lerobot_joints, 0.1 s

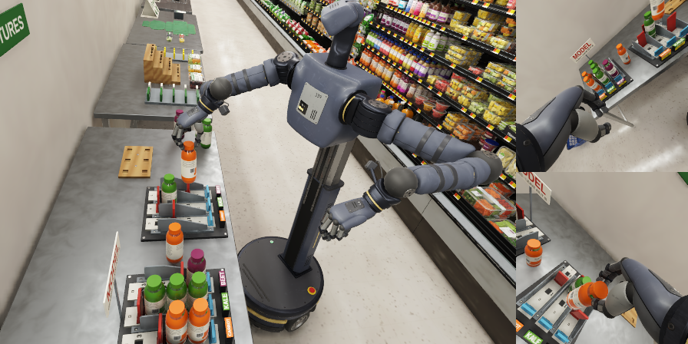R joints 60 28 -55 112 33 -107 68, 546 -108 313, 0 0 -100, 98 -18 0, 30, tips 15 23 124, 24 69 126, 5 68 125, -10 43 55, -22 42 51. L joints 91 110 -90 124 98 -55 -14, 368 434 318, -1 0 -100, -91 41 1, 18, tips 15 -30 124, 24 -64 125, 6 -63 125, -10 -41 66, -21 -39 59. Torso joints 873. Base. Camera 944 759 921, -52 -62 -59, -82 54 16
{"right_j1.pos": 60.3, "right_j2.pos": 27.9, "right_j3.pos": -55.2, "right_j4.pos": 112.4, "right_j5.pos": 32.8, "right_j6.pos": -106.6, "right_j7.pos": 67.9, "right_grip.pos": 31, "right_thumb_x.pos": 15.1, "right_thumb_y.pos": 23.0, "right_thumb_z.pos": 124.2, "right_index_x.pos": 23.8, "right_index_y.pos": 69.0, "right_index_z.pos": 125.6, "right_middle_x.pos": 5.1, "right_middle_y.pos": 67.5, "right_middle_z.pos": 125.4, "right_ring_x.pos": -9.9, "right_ring_y.pos": 43.4, "right_ring_z.pos": 55.5, "right_little_x.pos": -21.9, "right_little_y.pos": 42.0, "right_little_z.pos": 50.8, "left_j1.pos": 90.8, "left_j2.pos": 110.2, "left_j3.pos": -90.3, "left_j4.pos": 123.5, "left_j5.pos": 98.1, "left_j6.pos": -55.1, "left_j7.pos": -13.6, "left_grip.pos": 19, "left_thumb_x.pos": 15.0, "left_thumb_y.pos": -30.3, "left_thumb_z.pos": 124.1, "left_index_x.pos": 23.8, "left_index_y.pos": -63.7, "left_index_z.pos": 125.1, "left_middle_x.pos": 6.4, "left_middle_y.pos": -63.2, "left_middle_z.pos": 125.0, "left_ring_x.pos": -9.7, "left_ring_y.pos": -40.6, "left_ring_z.pos": 66.4, "left_little_x.pos": -21.0, "left_little_y.pos": -39.4, "left_little_z.pos": 59.2, "t1.pos": 872.9, "forward.pos": 0.0, "left.pos": 0.0, "turn_left.pos": 0.0}

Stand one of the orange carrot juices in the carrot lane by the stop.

{"right_j1.pos": 62.3, "right_j2.pos": 17.5, "right_j3.pos": -60.0, "right_j4.pos": 103.0, "right_j5.pos": 26.8, "right_j6.pos": -111.1, "right_j7.pos": 77.4, "right_grip.pos": 16, "right_thumb_x.pos": 18.2, "right_thumb_y.pos": 53.7, "right_thumb_z.pos": 114.2, "right_index_x.pos": 21.3, "right_index_y.pos": 51.8, "right_index_z.pos": 120.5, "right_middle_x.pos": 5.4, "right_middle_y.pos": 53.3, "right_middle_z.pos": 119.4, "right_ring_x.pos": -10.0, "right_ring_y.pos": 43.7, "right_ring_z.pos": 55.4, "right_little_x.pos": -21.1, "right_little_y.pos": 41.1, "right_little_z.pos": 51.6, "left_j1.pos": 90.7, "left_j2.pos": 110.3, "left_j3.pos": -90.6, "left_j4.pos": 123.6, "left_j5.pos": 98.0, "left_j6.pos": -54.8, "left_j7.pos": -13.7, "left_grip.pos": 19, "left_thumb_x.pos": 15.0, "left_thumb_y.pos": -29.7, "left_thumb_z.pos": 124.2, "left_index_x.pos": 23.8, "left_index_y.pos": -64.2, "left_index_z.pos": 124.8, "left_middle_x.pos": 6.4, "left_middle_y.pos": -63.4, "left_middle_z.pos": 124.9, "left_ring_x.pos": -9.7, "left_ring_y.pos": -40.6, "left_ring_z.pos": 65.9, "left_little_x.pos": -20.9, "left_little_y.pos": -39.5, "left_little_z.pos": 58.9, "t1.pos": 874.6, "forward.pos": 0.0, "left.pos": 0.0, "turn_left.pos": 0.0}
